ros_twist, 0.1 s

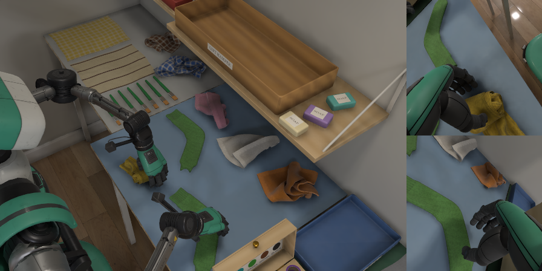R 463 -326 83, 0 0 -100, 99 11 0, 42, tips 15 18 124, 21 75 125, 4 76 125, -13 76 122, -27 78 109. L 439 -24 31, -2 32 -95, -6 95 32, 53, tips 15 -13 124, 21 -81 126, 4 -81 125, -12 -81 122, -28 -84 110. Base. Camera 144 -751 1092, 39 54 -75, 82 -58 1

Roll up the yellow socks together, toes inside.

right_twist: {linear: {x: 0.000, y: 0.000, z: 0.000}, angular: {x: 0.00, y: 0.00, z: 0.00}}
right_gripper: {position: 0.043}
right_thumb: {thumb_x: 0.000, thumb_y: 0.000, thumb_z: 0.000}
right_index: {index_x: 0.000, index_y: 0.000, index_z: 0.000}
right_middle: {middle_x: 0.000, middle_y: 0.000, middle_z: 0.000}
right_ring: {ring_x: 0.000, ring_y: 0.000, ring_z: 0.000}
right_little: {little_x: 0.000, little_y: 0.000, little_z: 0.000}
left_twist: {linear: {x: 0.011, y: 0.002, z: -0.003}, angular: {x: 0.08, y: 0.03, z: 0.01}}
left_gripper: {position: 0.056}
left_thumb: {thumb_x: 0.000, thumb_y: 0.000, thumb_z: 0.000}
left_index: {index_x: 0.000, index_y: 0.000, index_z: 0.000}
left_middle: {middle_x: 0.000, middle_y: 0.000, middle_z: 0.000}
left_ring: {ring_x: 0.000, ring_y: 0.000, ring_z: 0.000}
left_little: {little_x: 0.000, little_y: 0.000, little_z: 0.000}
cmd_vel: {linear: {x: 0.000, y: 0.000}, angular: {z: 0.00}}
